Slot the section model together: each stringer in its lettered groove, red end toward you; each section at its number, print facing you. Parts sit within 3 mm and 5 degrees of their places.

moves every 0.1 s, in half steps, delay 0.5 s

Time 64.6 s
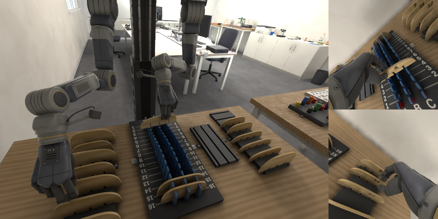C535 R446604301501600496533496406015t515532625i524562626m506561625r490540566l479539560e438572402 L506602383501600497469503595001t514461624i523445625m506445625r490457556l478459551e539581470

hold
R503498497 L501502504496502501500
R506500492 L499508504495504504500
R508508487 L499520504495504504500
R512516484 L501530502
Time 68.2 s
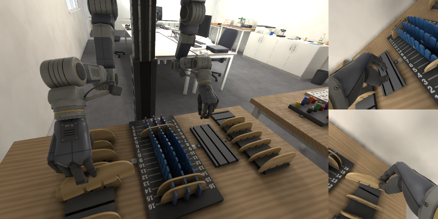C535 R464583302501600496533496406001t514537625i524551626m506554625r490540559l479540553e443568396 L554603391500600494470505595014t515468625i523439625m506438626r490460566l479460559e527580489

R598502538 L590510545
R597506536 L586512546501498497500
R586518532 L580512546
R569532526 L568510543
R541534516 L548506531
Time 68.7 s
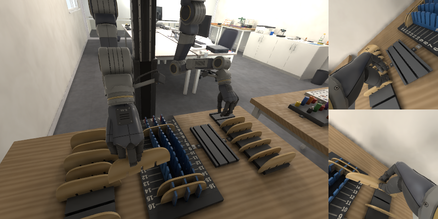C535 R491580312501600496533496406001t514537625i523551626m506554625r490541557l478541551e452568399 L580604401501600495470505595014t515468625i523439625m506438626r490460566l478461559e527581483

R515528508 L527504519
R501516504 L511500509
L501498504
hold
hold
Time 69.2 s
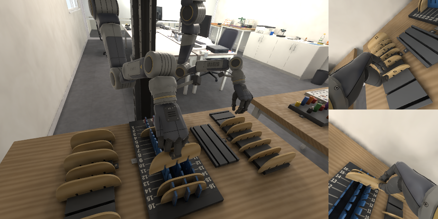C535 R515584320501600497533496406001t514537625i524551626m506554624r490543556l478541551e460567401 L604608413501600495470505595014t515468625i523439625m506438626r490460566l478461559e533582475

hold
hold
R496498499 L496500499
R494498500
L496498501
